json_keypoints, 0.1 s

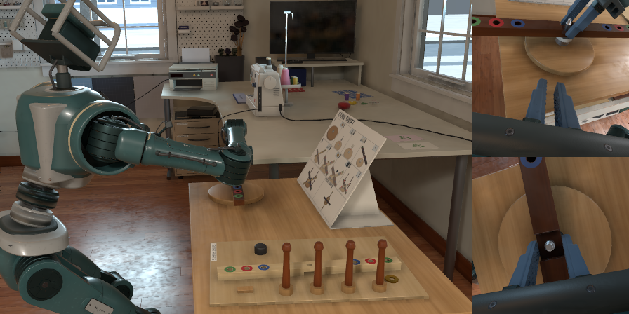R 552 -46 66, 24 34 -91, 84 -54 1, 32. L 462 121 87, 50 -69 -52, -80 -59 1, 12. Base. Camera -391 -1362 625, 56 78 -29, 81 -59 -1
{"right": {"points": [523.8, -86.8, 175.3, 530.6, -31.4, 66.0, 574.1, -59.6, 66.7]}, "left": {"points": [402.0, 203.7, 149.3, 449.6, 111.3, 87.3, 475.2, 130.2, 87.0]}, "base": [0.0, 0.0, 0.000]}

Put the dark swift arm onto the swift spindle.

{"right": {"points": [523.0, -86.1, 175.3, 524.0, -27.0, 65.9, 579.3, -62.8, 66.8]}, "left": {"points": [401.9, 203.7, 149.3, 449.6, 111.3, 87.3, 475.1, 130.2, 87.0]}}
